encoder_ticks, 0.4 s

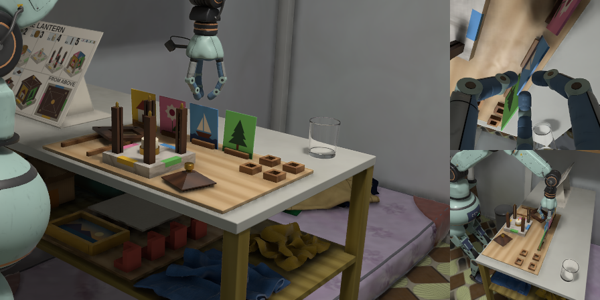R joints -1 42 71 0 59 3, 597 8 932, -1 0 -100, 100 -4 -1, 21, tips 0 -19 146, 16 9 146, -17 9 146. Torso joints 274. Base. Camera -636 -1018 1298, 76 58 -30, 62 -78 4
2039,2527,2860,2044,2724,2086,21,0,-19,146,16,9,146,-17,9,146,274,0,0,2048

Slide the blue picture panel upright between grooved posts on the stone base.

2037,2553,2821,2046,2732,2069,22,0,-18,146,16,9,147,-17,9,146,274,0,0,2048
